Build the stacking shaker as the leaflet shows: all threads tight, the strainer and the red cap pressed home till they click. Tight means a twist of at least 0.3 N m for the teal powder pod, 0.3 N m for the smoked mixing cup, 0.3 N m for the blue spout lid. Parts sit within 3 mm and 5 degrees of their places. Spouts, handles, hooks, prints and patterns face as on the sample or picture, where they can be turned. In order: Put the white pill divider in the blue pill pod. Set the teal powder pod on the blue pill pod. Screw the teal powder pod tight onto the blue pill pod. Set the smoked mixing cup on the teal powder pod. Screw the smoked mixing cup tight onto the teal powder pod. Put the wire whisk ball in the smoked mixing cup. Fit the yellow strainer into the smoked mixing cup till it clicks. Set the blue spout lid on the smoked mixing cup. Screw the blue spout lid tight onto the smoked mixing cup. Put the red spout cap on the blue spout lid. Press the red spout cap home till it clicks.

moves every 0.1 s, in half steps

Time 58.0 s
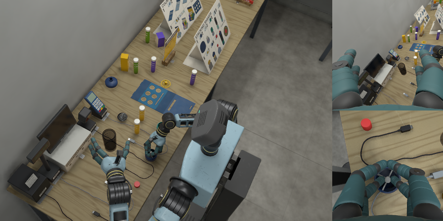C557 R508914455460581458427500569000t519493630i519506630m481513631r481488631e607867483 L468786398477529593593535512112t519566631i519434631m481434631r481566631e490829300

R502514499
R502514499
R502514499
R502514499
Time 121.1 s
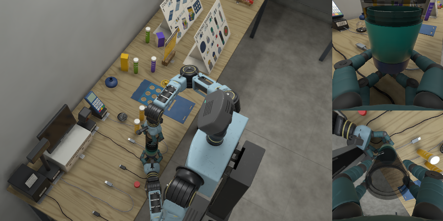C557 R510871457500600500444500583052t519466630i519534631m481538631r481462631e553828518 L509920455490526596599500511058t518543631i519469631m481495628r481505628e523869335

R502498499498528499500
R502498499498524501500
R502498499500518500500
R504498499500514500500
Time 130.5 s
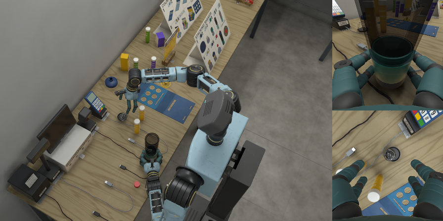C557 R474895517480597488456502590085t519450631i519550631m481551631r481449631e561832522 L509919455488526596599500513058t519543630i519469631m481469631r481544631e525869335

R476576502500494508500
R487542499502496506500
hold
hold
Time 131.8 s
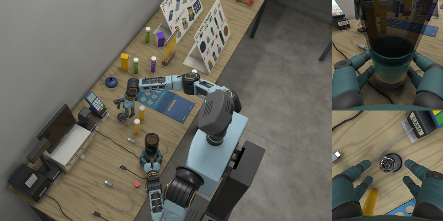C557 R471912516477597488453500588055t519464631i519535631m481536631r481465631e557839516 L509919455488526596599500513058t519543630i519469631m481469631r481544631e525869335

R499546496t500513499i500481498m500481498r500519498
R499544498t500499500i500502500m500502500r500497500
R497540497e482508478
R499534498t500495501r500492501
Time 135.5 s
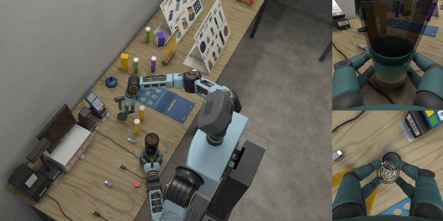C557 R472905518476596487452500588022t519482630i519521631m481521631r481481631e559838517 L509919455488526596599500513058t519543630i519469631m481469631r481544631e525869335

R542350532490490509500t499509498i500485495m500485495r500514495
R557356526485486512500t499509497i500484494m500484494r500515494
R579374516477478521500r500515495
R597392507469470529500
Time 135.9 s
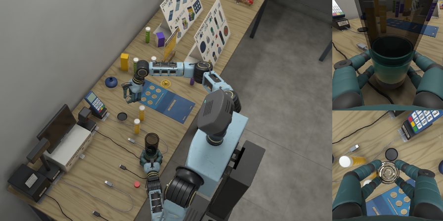C557 R480883521470593477445503584022t519482631i519520631m481520630r481481631e571830527 L509919455488526596599500513058t519543630i519469631m481469631r481544631e525869335

R620414492461460540500
R636430482456456545500
R647446470455456547500
R651460461458458545500 Li501550473m501550473r501447481
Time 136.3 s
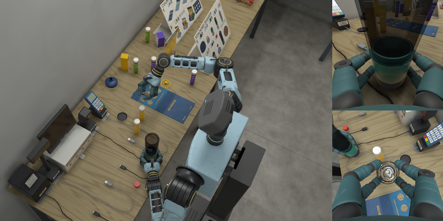C557 R501872518458576450427504568022t519482631i519520630m481520630r481481631e597826532 L509919456488526596599500513058t519543630i519469631m481469631r481544631e525869335

R652476448464466537500
R649488437472474528500
R645500430481482520500
R636508428487488514500
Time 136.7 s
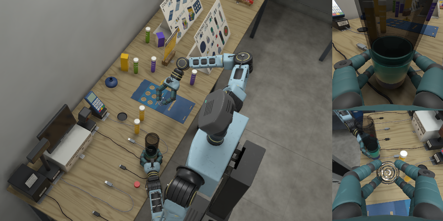C557 R525870508455561434418500557022t519482631i519520630m481520630r481481631e618812530 L509919456488526596599500513058t519543630i519469631m481469631r481544631e524869335

R610510439e555404473
R581510453495496504500
R547506473 Li501550473m501550473r501447481
R523504485 Li501550473m501550473r501447481
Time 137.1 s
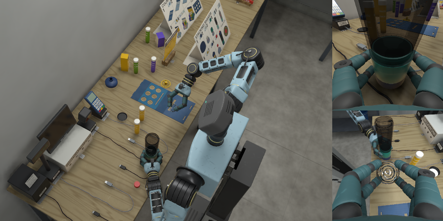C557 R537871501455558432417500555022t519482631i519520630m481520630r481481631e625799526 L509919456488526596599500513058t519543630i519469631m481469631r481544631e525870335

Rt499508498i501488496m501487496r501513496 Li501550473m501550473r501447481
Rt499506498i501490497m501490497r501510496 Li501550473m501550473r501447481
Ri501490497m501490497 Li501550473m501550473r501447481
R501498498i501490497m501490497 Li501550473m501550473r501447481
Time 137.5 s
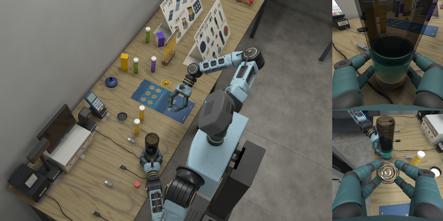C557 R538872501455557432416500555023t519481631i519520631m481520631r481480631e626799526 L509919456488526596599500513058t519543630i519469631m481469631r481544631e525870335

Ri501490497m501490497r501511497 L499492498500500500500i501550473m501550473r501447481
L499482498498500501500i501550473m501550473r501447481
L501468498491500506500i501550473m501550473r501447481
L502458499481500513500i501550473m501550473r501447481
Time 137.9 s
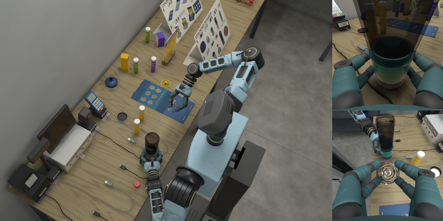C557 R538872501455557431416500555023t519481631i519520631m481521631r481480631e626799526 L509917456487529595599502513057t519543630i519469631m481469631r481544631e525870334

L504454499470500520500i501550473m501550473r501447481
L504456499462500527500i501550473m501550473r501447481
L501462498458500528500i501550473m501550473r501447481
L499470498456498530500i501550473m501550473r501447481
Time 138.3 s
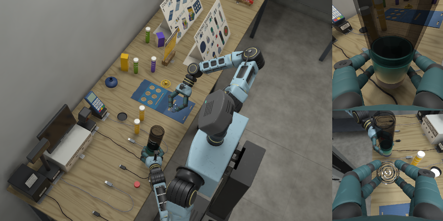C557 R538872501455557431416500555023t519481631i519520631m481521631r481480631e626799526 L510911456483545587598518510057t519543630i519469631m481469631r481544631e536871334

L499476498456498530500i501550473m501550473r501447481
L500482500455498531500i501550473m501550473r501447481
L502486499454498529500i501550473m501550473r501447481e538508550
L502488499454498529500i501550473m501550473r501447481
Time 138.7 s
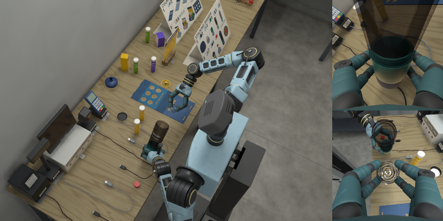C557 R538872501455557431416500555023t519481631i519520631m481521631r481480631e626799526 L509908456473562574593536504057t519543630i519469631m481469631r481544631e545873341

L502490499456498529500i501550473m501550473r501447481
L502492501456500529500i501550473m501550473r501447481
L502494501461500525500i501550473m501550473r501447481
L502496501468500521500i501550473m501550473r501447481
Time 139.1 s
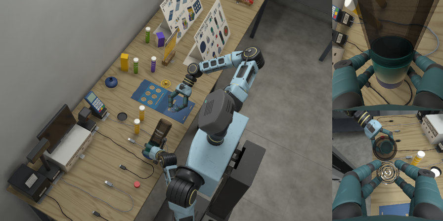C557 R538872501455557431416500555023t519481631i519520631m481521631r481480631e625798526 L509908456462573557587550494057t519543630i519469631m481469631r481544631e548874349

L504498499477500515500i501550473m501550473r501447481
Li501550473m501550473r501447481
Li501550473m501550473r502447481
Li501550473m501550473r502447481
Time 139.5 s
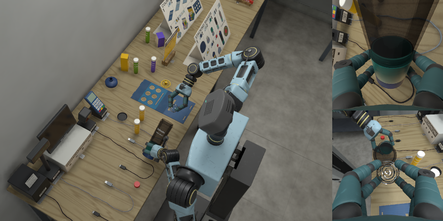C557 R538872501455557432416500555023t519481631i519520631m481521631r481480631e625798526 L509908456459575552584553490057t519543630i519469631m481469631r481544631e549874353

Li501550473m501550473r502447481
Li501550473m501550473r502447481
Li501550473m501550473r502447481
Li501550473m501550473r502447481
Li501550473m501550473r502447481
L499498496i501550473m501550473r502447481
Li501550473m501550473r502447481
Li501550473m501550473r502447481
Li501550473m501550473r502447481
Li501550473m501550473r502447481
Li501550473m501550473r502447481
R500500494 Li501550473m501550473r502447481
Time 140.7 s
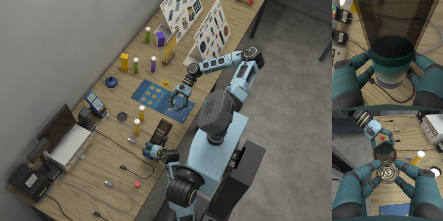C557 R538872501455557431416500555023t519481631i519520631m481521631r481480631e625798526 L509908456459575552584553490057t519543630i519469631m481469631r481544631e549874353

R496506485 Li501550473m501550473r502447481
R492514469 Li501550473m501550473r502447481
R486524456 Li501550473m501550473r502447481
R481530447 Li502550473m502550473r502447481
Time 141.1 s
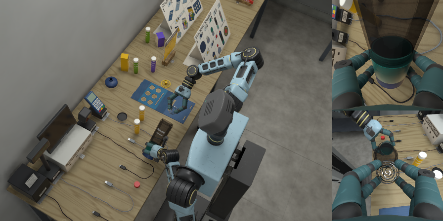C557 R537874498455557432416500555023t519481631i519520631m481521631r481480631e625800527 L509908456459575552584553490057t519543630i519469631m481469631r481544631e549874353

R481530447 Li502550473m502550473r502447481
R482528455t500507498i500489496m500488496r500512496 Li502550473m502550473r502447481
R484522463t500508498i500488496m500487496r500513496 Li502550473m502550473r502447481
R484520471t500507499i500490497m500489497r500511497 Li502550473m502550473r502447481
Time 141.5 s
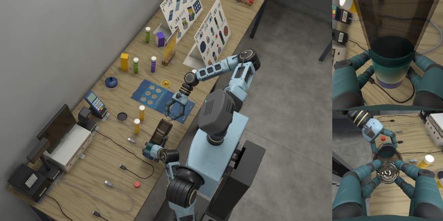C557 R534879491455557431416500555023t519481631i519520630m481520631r481480631e622805528 L509908456459575552584553490057t519543630i519469631m481469631r481544631e549874353

R490512480 Li502550473m502550473r502447481
Li502550473m502550473r502447481
Rt499507498r500511496 Li502550473m502550473r502447481
Li502550473m502550473r502447481
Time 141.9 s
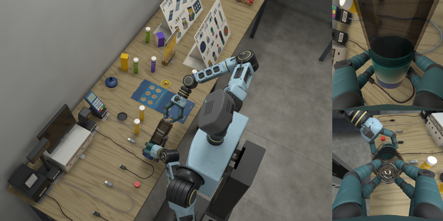C557 R532880489455557431416500555023t519481632i519520631m481520631r481480631e622808529 L509908456459575552584553490057t519543630i519469631m481469631r481544631e549874353

Li502550473m502550473r502447481
Li502550473m502550473r502447481
Li502550473m502550473r502447481
Li502550473m502550473r502447481
R499500496 Li502550473m502550473r502447481
Lt499464493i502550473m502550473r502447481
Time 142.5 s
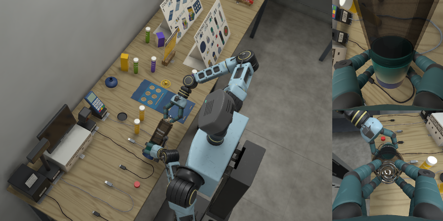C557 R532880489455557431416500555023t519481632i519520631m481521631r481481631e622808529 L509908456459575552584553490057t519543630i519469631m481469631r481544631e549874353

Li502550473m502550473r502447481
R501498496 Li502550473m502550473r502447481
Li502550473m502550473r502447481
Li502550473m502550473r502447481
Li502550473m502550473r502447481
Rt500503499i500495499m500494499r500505499 Li502550473m502550473r502447481
Rt500501500i500500501m500499500r500499500 Li502550473m502550473r502447481
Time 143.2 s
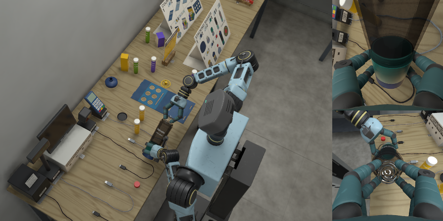C557 R532880488455557432416500555024t519481632i519521631m481521631r481480631e621808529 L509908456459575552584553490057t518543630i519469631m481469631r481544631e549874353

Rt500498500i500502500m500502500r500498500 Li502550473m502550473r502447481
Rt500496500i500504500m500504500r500496500 Li502550473m502550473r502447481
Rt500488499i500510499m500510499r500490499 Li502550473m502550473r502447481
Rt500486500i500513500m500513500r500487500 Li502550473m502550473r502447481
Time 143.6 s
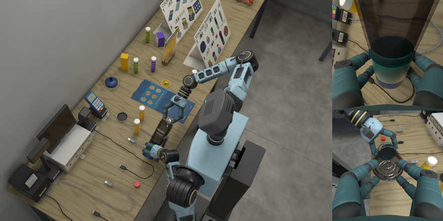C557 R532880488455557431416500555039t519473631i519528631m481528631r481473631e621808529 L509908456459575552584553490057t518543630i519469631m481469631r481544631e549874353

Rt500490500i500508500m500508500r500491500 Li502550473m502550473r502447481
Rt499497500i500503500m500503500 Li502550473m502550473r502447481
Rr500499500 Li502550473m502550473r502447481
Li501550473m501550473r502447481
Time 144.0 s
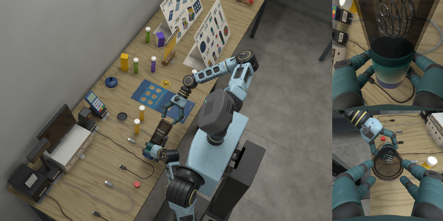C557 R532880488455557432416500555050t518467631i519533631m481533631r481467631e621808529 L509908456459575552584553490057t518543630i519469631m481469631r481544631e549874353

Li501550473m501550473r502447481
Li501550473m501550473r502447481
Li501550473m501550473r502447481
Li501550473m501550473r502447481
Li501550473m501550473r502447481
Li501550473m501550473r502448481
Li501550473m501550473r502448481
Li501550473m501550473r502448481
Li501550473m501550473r502448481
Li501550473m501550473r502448481
R502498499 Li501550473m501550473r501448481
R506488507 Li501550473m501550473r501448481
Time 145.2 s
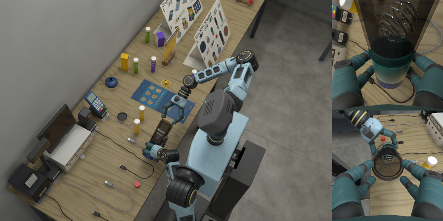C557 R532880488455557431416500555050t518467631i519533631m481533631r481467631e621808529 L509908456459575552584553490057t518543630i519469631m481469631r481544631e549874353

R513476517 Li501550473m501550473r501448481
R523456531 Li501550473m501550473r501448481
R532444541 L501498496502500499500i501550473m501550473r501448481
R532442541 L501498496507500496500i501550473m501550473r501448481
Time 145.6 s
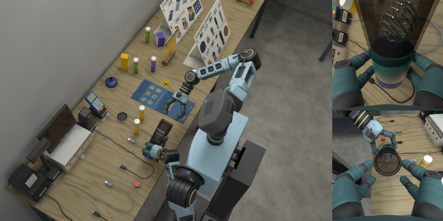C557 R535875493455558432416500555050t518467631i519533631m481533631r481467631e624802527 L509908456459575552584553490057t518543630i519469631m481469631r481544631e549874353

R526452534 L501500496514500492500i501550473m501550473r501448481
R516468521 L501500496525500485500i501550473m501550473r501448481
L501500496534500478500i501550473m501550473r501448481
L500502494540500473500i501550473m501550473r501448481
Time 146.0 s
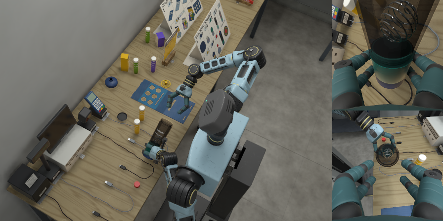C557 R538869498455558432416500555050t518467631i519533631m481533631r481467631e626796525 L509908456464572560587548495057t518543630i519469631m481469631r481544631e549874349

L498502494544500471500i501550473m501550473r501448481
L498504494546500471500i501550473m501550473r501448481
L498508494546500471500i501550473m501550473r501448481
L500512494546500471500i501550473m501550473r501448481
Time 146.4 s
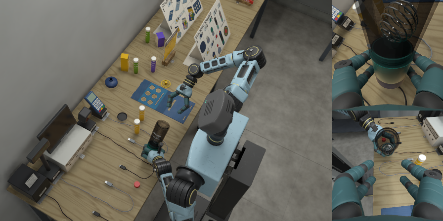C557 R538869498455557432416500555050t518467631i519533631m481533631r481467631e626796525 L509908456474560576594533505057t518543630i519469631m481469631r481543631e545872341

L498516494546500471500i501550473m501550473r501448480
L498520494546500471500
L498528494546500471500
L496534495544500471500
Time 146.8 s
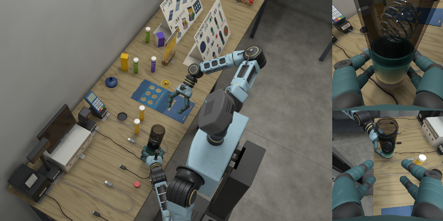C557 R538869498455557431416500555050t518467631i519533631m481533631r481467631e626796525 L510911456483542589598515511057t518543630i519469631m481469631r481543631e537870335

L496538493541500474500
L496538493530500480500
L496534493517500487500
L499522496509500494500
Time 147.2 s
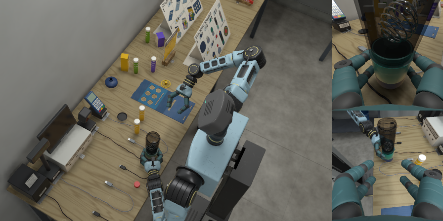C557 R538869498455557432416500555050t518467631i519533631m481533631r481467631e626796525 L509917456487527595599501513057t518543630i519469631m481469631r481543631e526869334

L501510498
hold
hold
hold
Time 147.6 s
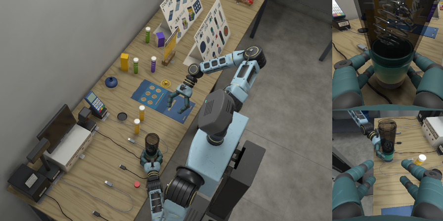C557 R538869498455557432416500555050t518467631i519533631m481533631r481467631e626796525 L509918456487526596599499513057t518543630i519469631m481469631r481543631e524869335

hold
L501502498
L501506498
L501510498
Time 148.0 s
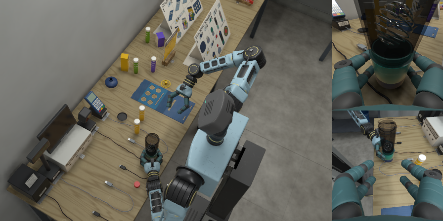C557 R538869498455557431416500555050t518467631i519533631m481533631r481467631e626796525 L509919456487526596599499513057t518543630i519469631m481469631r481543631e524869335

L499510498
hold
L501498496
hold
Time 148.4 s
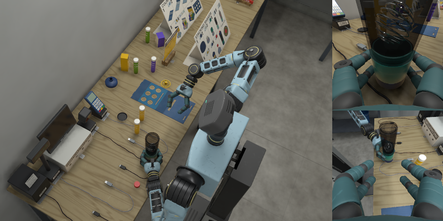C557 R538869498455557432416500555050t518467631i519533631m481533631r481467631e626796525 L509919456487526596599500513058t518543631i519469631m481469631r481543631e524869336

hold
hold
hold
hold
Rt500505500i500495500m500493500r500505500 Lt500474497i501538485m501538485r501461491
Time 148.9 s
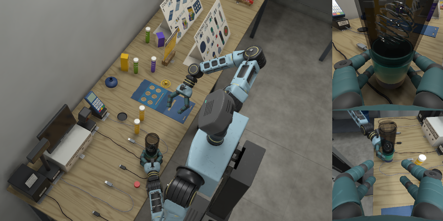C557 R538869498455557431416500555050t518467631i519533631m481533631r481467631e626796525 L509919456487526596599499513057t518543631i519469631m481469631r481543631e524869335

Rm500490500 Lt500492500i500512498m500512498r500488500
Rt500506500i500495500m500495500r500505500 Lt500501500i500499500m500499500r500501500
Rt500506500i500495500m500495500r500505500 Lt500503500i500497500m500497500r500503500
Ri500495500r500505500 Lt500505500i500494500m500494500r500505500
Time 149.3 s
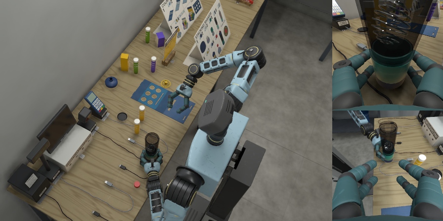C557 R538869498455557432416500555038t518474631i519528631m481526631r481472631e626796525 L509919456487526596599499513063t518546631i519466631m481466631r481546631e524869335

Rt500502500i500499500m500499500r500501500 Lt500512500i500479499m500479499r500512500
Rt500508497i500488497m500488497r500511497 Lt500510500r500509500
Rt500501500i500498500m500499500r500502500 Lt500502500i500487500m500488500r500502500
Li500496500
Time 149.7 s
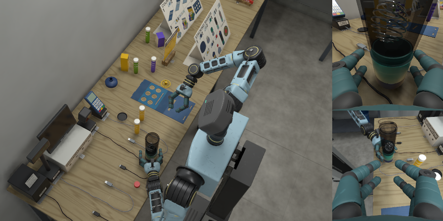C557 R538869498455557432416500555024t518480630i519520630m481519630r481479630e626796525 L509919456487526596599499513091t518555631i519448631m481448631r481555631e524869335

hold
R498498499 L500498494
R485498504501502498500 L503494481t500499500
R462498514505504495500 L505490464
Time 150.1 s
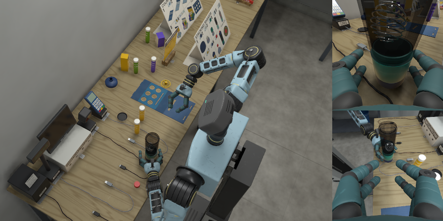C557 R538869498455558432416500555030t518477631i519523631m481523631r481477631e626796525 L509919455487526596599499513089t518553631i519448631m481447631r481553631e524869335

R423500531509508487500 L508484438
R390502546512512482500 L509478417
R365506559515518479500 L507470395
R360512571518526476500 L502464379
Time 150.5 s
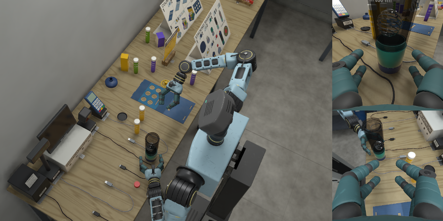C557 R524869505458564436419504558030t518477631i519523631m481523631r481477631e619810530 L510916444487526596599499513088t518552631i519448631m481447631r481553631e525864325

R367522582520534476500 L498456364
R383536594522542475500 L493452353
R409552608524556475500 L491450351
R437568619525566477500 L491454361
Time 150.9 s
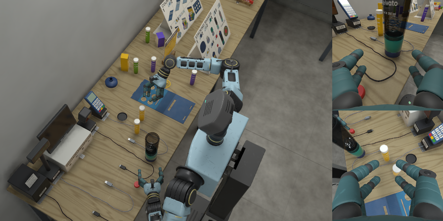C557 R504875519456576452433508574030t518477631i519523631m481523631r481477631e603827531 L509909421487527596599499513088t518552631i519448631m481448631r481553631e521847308

R467576631523578479500e475508501 L493462390
R492580637521586484500 L497472422
R512578642516592489500 L499484457502500501500
R529576644513596494500
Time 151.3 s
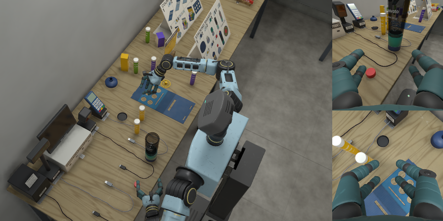C557 R499887541450585481472505596030t518477631i519523631m481523631r481477631e600829531 L508904406488526596599499513088t518552631i519448631m481448631r481553631e516833302

R548568640512598497500
R567562633510596499500 L501498498
R587554623509594502500
R605548612505588505500
